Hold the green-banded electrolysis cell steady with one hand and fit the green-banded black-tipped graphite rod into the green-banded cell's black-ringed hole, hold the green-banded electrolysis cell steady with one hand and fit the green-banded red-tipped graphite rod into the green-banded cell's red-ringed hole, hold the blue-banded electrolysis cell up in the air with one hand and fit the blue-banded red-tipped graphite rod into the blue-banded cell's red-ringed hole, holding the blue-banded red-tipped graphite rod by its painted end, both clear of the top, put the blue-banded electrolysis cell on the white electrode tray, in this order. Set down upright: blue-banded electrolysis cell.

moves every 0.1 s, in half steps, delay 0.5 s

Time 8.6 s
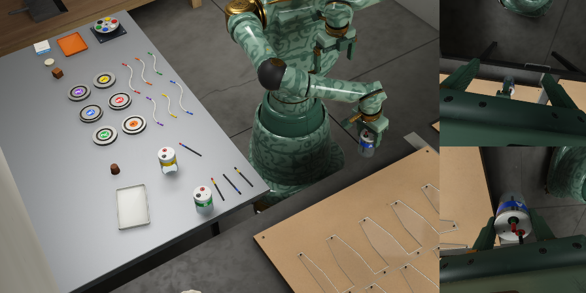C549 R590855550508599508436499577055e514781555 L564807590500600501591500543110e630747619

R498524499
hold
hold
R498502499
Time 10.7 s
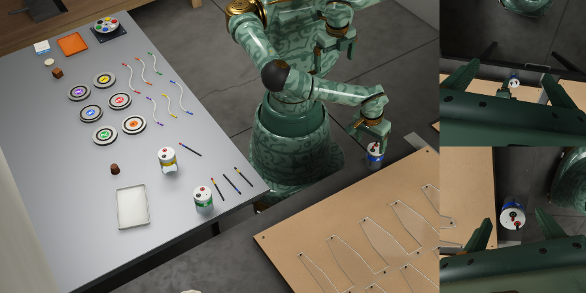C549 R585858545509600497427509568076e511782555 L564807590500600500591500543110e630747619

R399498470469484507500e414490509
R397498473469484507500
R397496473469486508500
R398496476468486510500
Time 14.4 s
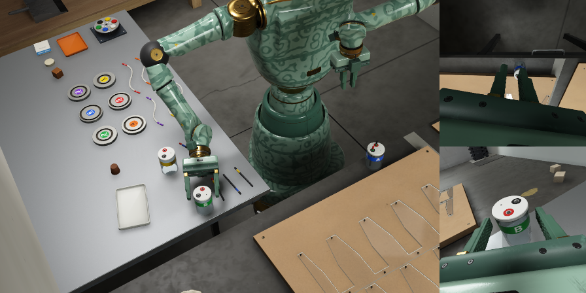C549 R456858504506526404400500494076e423789595 L576823577500600491597502525020e639762616

R501484503 L542554454488518498500
R502460501 L532540465491514500500
R523450508500494500500 L520524479494510499500
R559460517500484500500 L509508491
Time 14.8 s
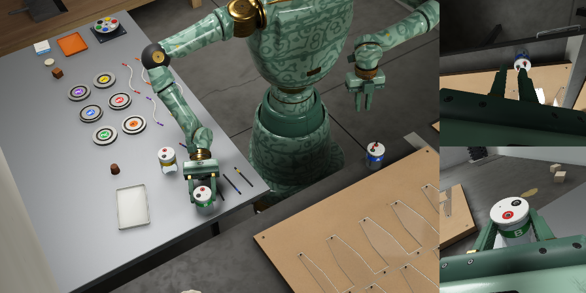C549 R456858503505527404400500495055e424790594 L587837565500599483600502507020e646778617

R587476523498478499500
R600492525498476499500
R605498528500474500500
R604502530500472500500
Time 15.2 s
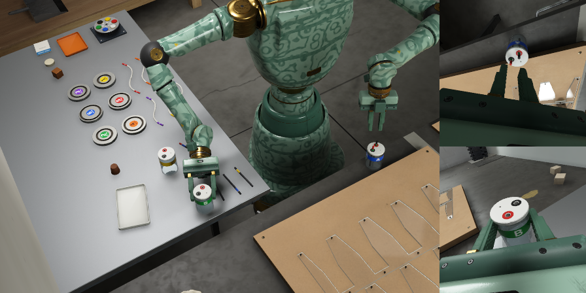C549 R456855503505527404400500495055e423789597 L596850556498597476600501493020e649791619

R602502529500472500500
R603502527500474500500
R607502529500474500500
R604502530500474500500
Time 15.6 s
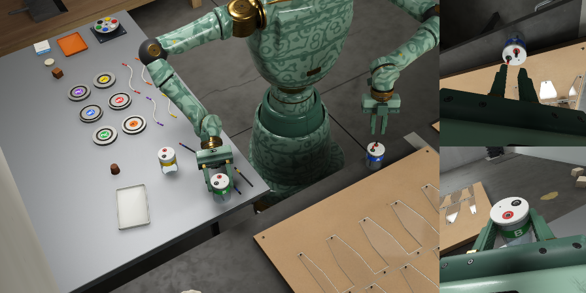C549 R476849508521527406402500478055e423788596 L597851554498597474600500491020e649792620

R601502530500474500500
R603502531500474500500
R605502532500474500500e541510452
R603502531501474498500e546508452
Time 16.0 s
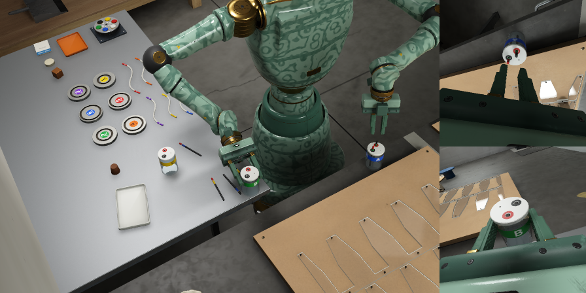C549 R499850514540527412409500459055e428791588 L597851554498597474600500491020e649792620

R601500530500474500500e548510455
R602500533500472500500e553510455
R602500533500472500500
R600502532500474500500
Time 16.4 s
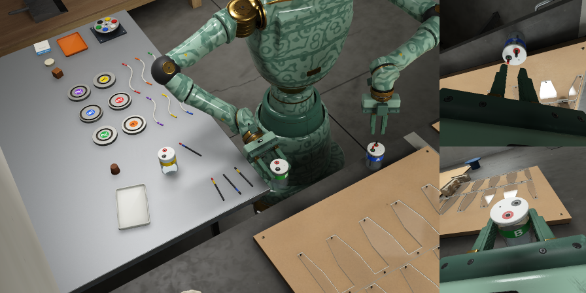C549 R519850520554527420417499444055e433794581 L597851554498597474600500491020e649792620

R600502532500474500500
R600500532500474500500
R596512532500476500500e573512468
R586532529500478500500e575522474
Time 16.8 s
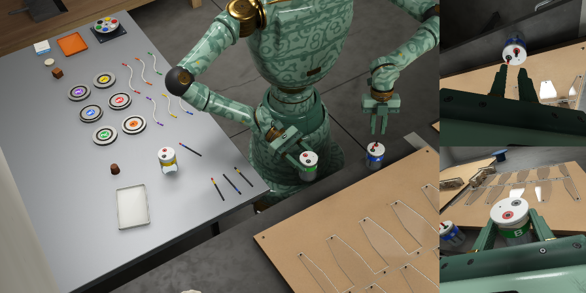C549 R545851528571527435433500426055e448797568 L597851555498597474600500491020e649792619

R565554523500484500500e561538487
R535570511500492500500e540550501
R510566503501496498500e523546508
R499556502
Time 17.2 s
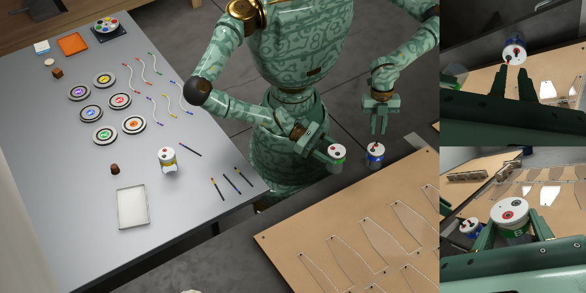C549 R565852534581527448447499415055e459799562 L597851554498597474600500491020e649792619

R497544501
R497530501
R497518501
hold
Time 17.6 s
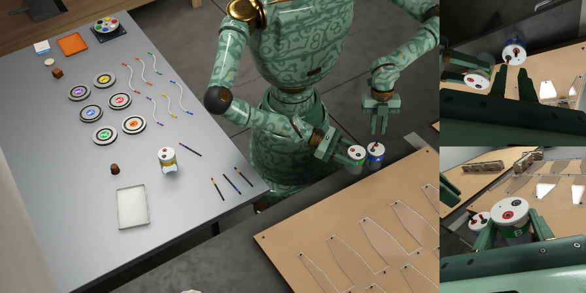C549 R580863538587527459458499409055e473807559 L597851554498597474600500491020e649792620

hold
hold
L503520504500500500496
L505540507
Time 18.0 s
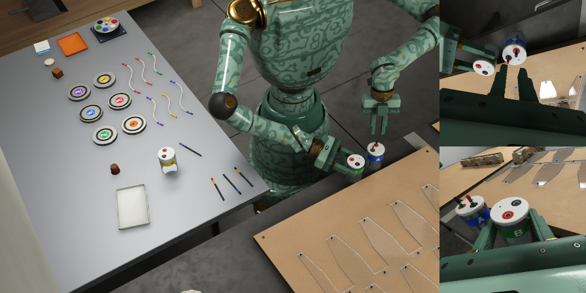C549 R580873539588526460458500409055e475814560 L597851554498597474600500491020e649792620

L504544505502500501500
L503540499
L499534497
L498526499
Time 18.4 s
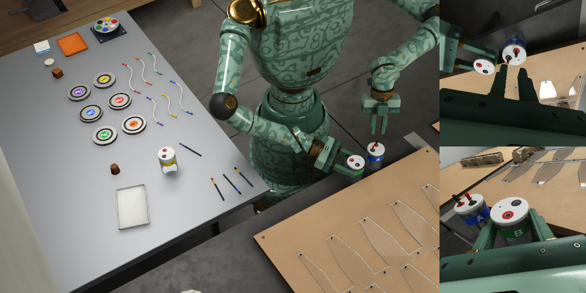C549 R580873538588526460458500409055e475814560 L597853555498597474600500491018e649793620

L500514500
hold
hold
L500498500500500500484
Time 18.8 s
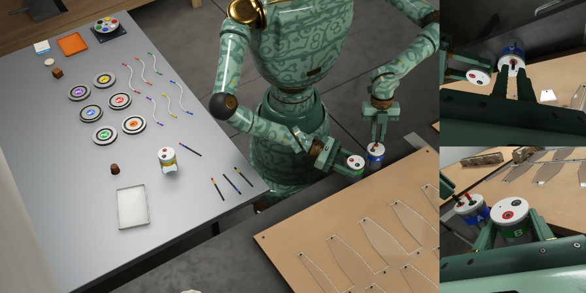C549 R580873538588526460458500409055e475814560 L598861555498597475600500491016e649798620

hold
hold
hold
L500494500
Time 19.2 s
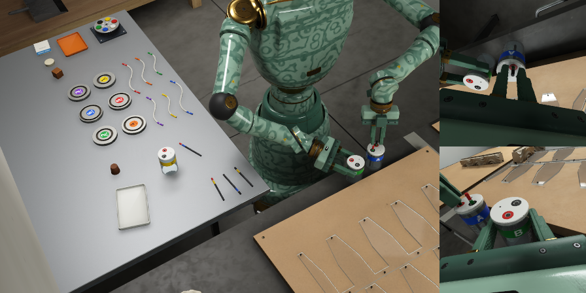C549 R580873538588526460458500409055e475814560 L598864555498597475600500491016e648800620

L500472500
L499448502
L499430502
L500420500
L500416500
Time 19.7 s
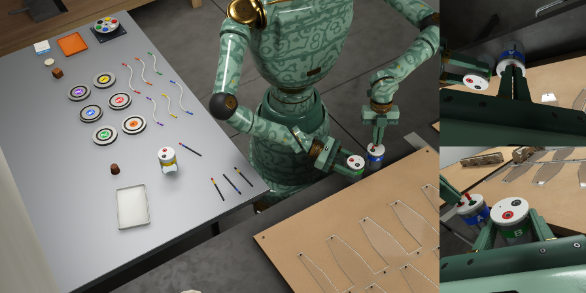C549 R580873538588526460458500409055e475814560 L598864555498597475600500491004e648800620

L495416497501502498500
L480412483501510498500
L464420465500518500500
L447446450500528500500
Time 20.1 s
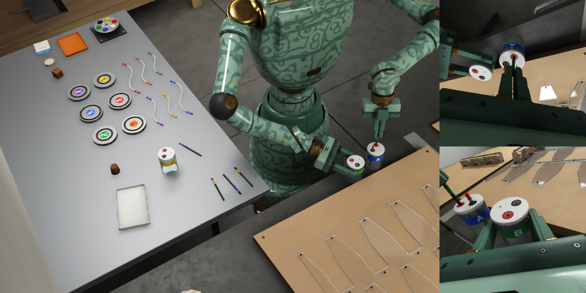C549 R580873538588526460458500409055e475814560 L598854555498597475600500491004e650794620

L437480440500532500500
L437520440498532499500
L446554447497528501500
L468562467497518501500
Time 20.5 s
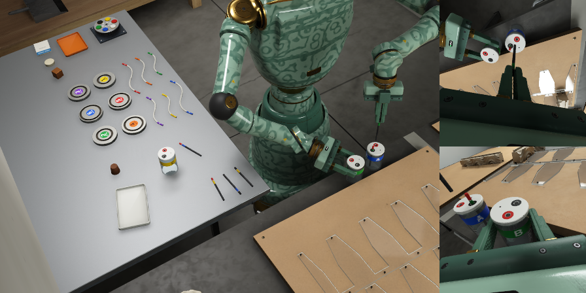C549 R580873538588526460458500409055e475814560 L595832552497597475599500486004e646780617

L485554485
L496532495
L498512499498502499500
hold
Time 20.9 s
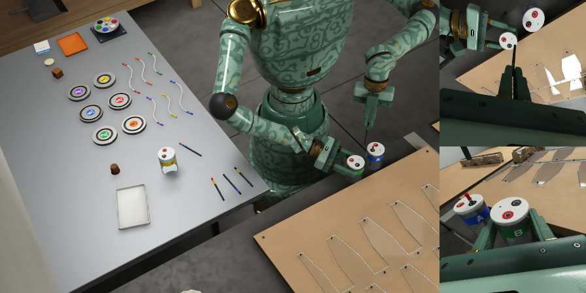C549 R580873538588526460458500409055e475814560 L583830541492597478594500466004e633782610

hold
L505502496501500503500
L507506490502500505500
L506508492
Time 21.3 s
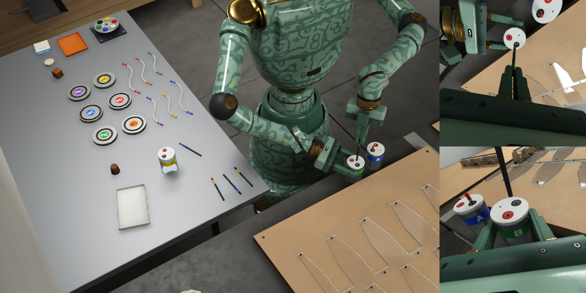C549 R580873538588526460458500409055e475814560 L579841536490597478591500458004e626790608

L501510498
L500510500
L500508500
L500508500
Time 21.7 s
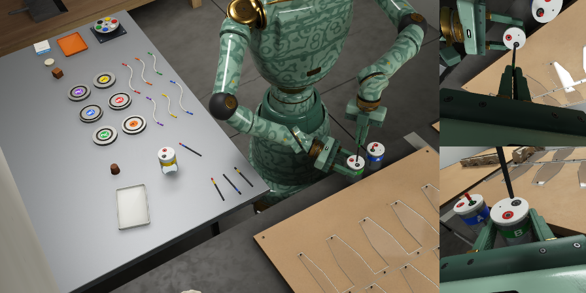C549 R580873538588526460458500409055e475814560 L579841536489597478590500457004e626790608

L500508500
L500506500
hold
hold
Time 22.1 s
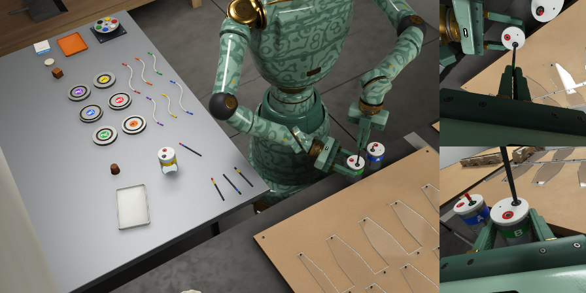C549 R580873538588526460458500409055e475814560 L580844535487597478590502458004e626792608

hold
L499520502
L499540502
L498552499
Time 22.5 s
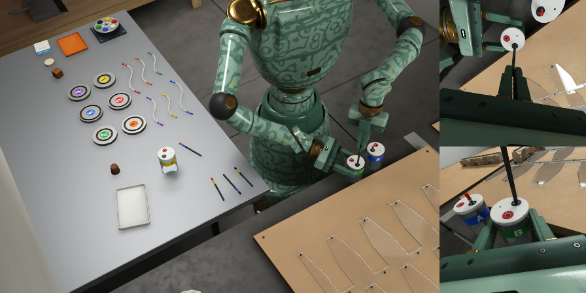C549 R580873538588526460458500409055e475814560 L580845535487597478590502457004e626793608

L498552499
L500550500
L499544502
L499534502
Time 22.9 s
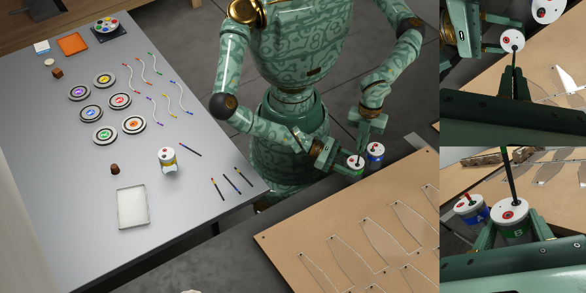C549 R580873538588526460458500409055e475814560 L580848535487597478590502457004e626794608

L500524500499498502512
L500512500
L500498500500500500500
L501476503
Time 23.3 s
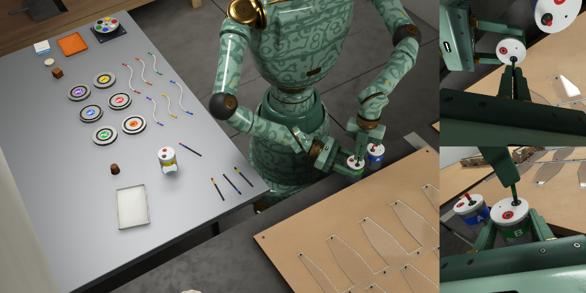C549 R580873538588526460458500409055e475814560 L580860535488597478590502458004e624800608

L504456509500502500504
L518448521498502499500
L535448536499504497500
L552462552501508498500
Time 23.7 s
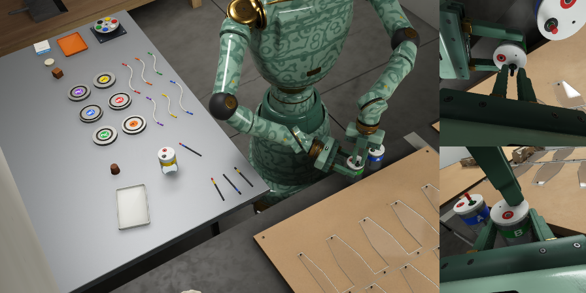C549 R580873538588526460458500409055e475814560 L580864535487597478591503458016e623803609

L559478560501510498500
L552488552501508498500e566488537
L537492537501506498500
L518496518
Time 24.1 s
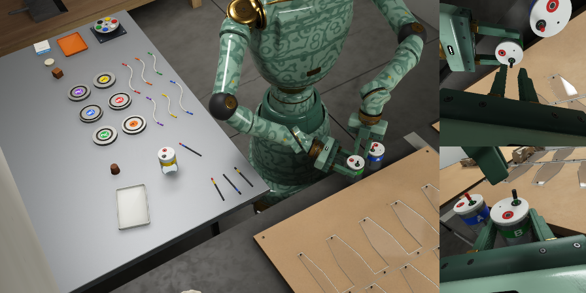C549 R580873538588526460458500409055e475814560 L582855538488597477590501457020e628800610

hold
L502500501
hold
L500504500500500500496
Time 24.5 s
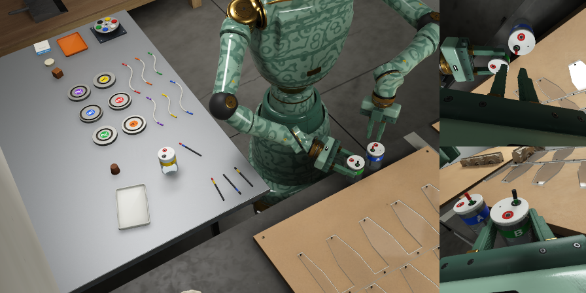C549 R580873538588526460458500409055e475814561 L593850549487597477587500452020e645796617

L498522499500502500500
L498540499
L496544498
L496544498
L497536496
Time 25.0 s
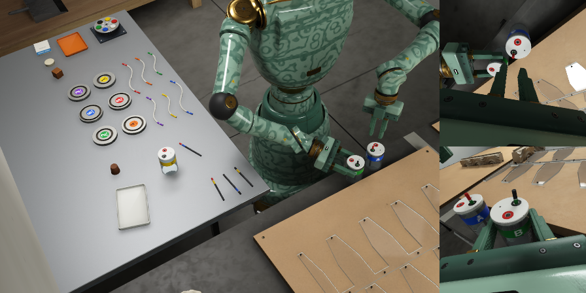C549 R580873538588526460458500409055e475814561 L595850551488597478587500451020e647796619

L499526497
L498516499
L499504502500500500500
hold
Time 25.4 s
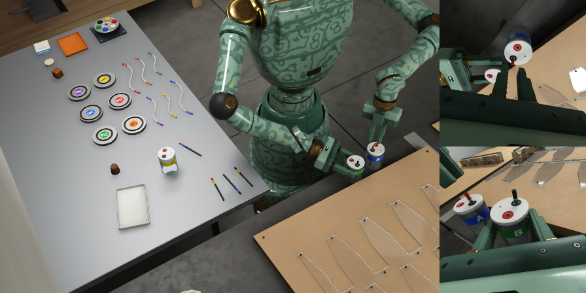C549 R580873538588526460458500409055e475814561 L595858550487597478587500450016e646800619

L500498500500500500484
hold
hold
hold
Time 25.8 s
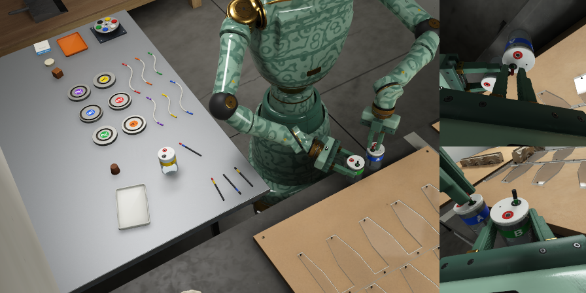C549 R580873538588526460458500409055e475814561 L594864550487597478587500450016e645804619

L500496500
L500476500
L500452500
L501438503
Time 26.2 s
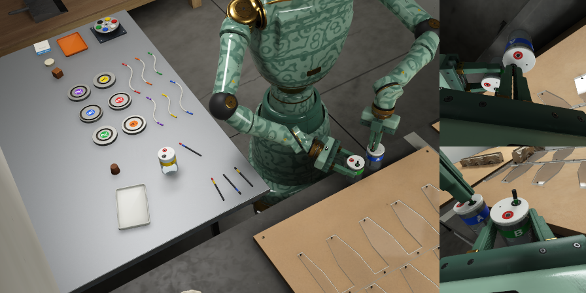C549 R580873538588526460458500409055e475814561 L594864550487597478587500450004e645804619

L499428502
L500424500
L495428497
L472440488501504498500
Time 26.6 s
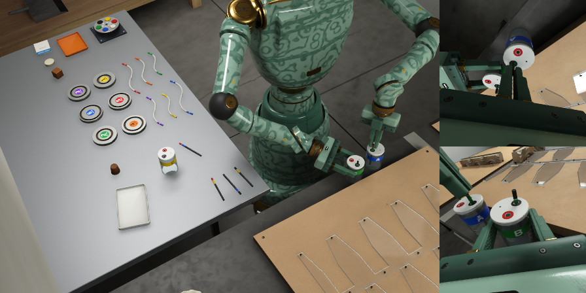C549 R580873538588526460458500409055e475814561 L594860550487597478587500450004e645803619

L446458474501508498500
L426480464500510500500
L423498462500510500500
L445516471498508499500
